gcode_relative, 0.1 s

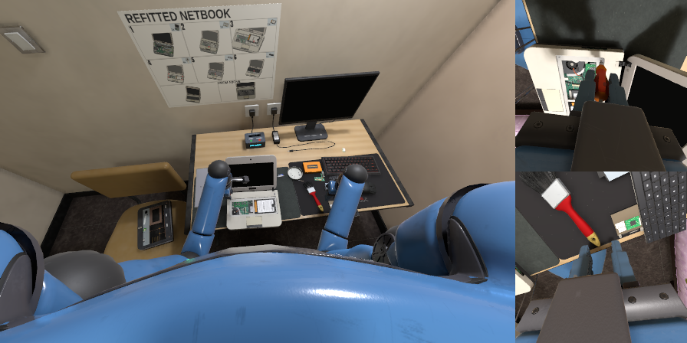R 361 -368 855, 0 0 -100, -18 -98 -1, 30. L 416 104 857, 0 0 -100, 99 -14 0, 20. Base. Head -5 60. Camera 95 -6 1614, 50 -4 -87, -8 -100 0

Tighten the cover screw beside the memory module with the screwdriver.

T2 G91 G1 X0.9 Y0.4 Z0.0 A-0.3 B0.1 C-12.2 S0.1
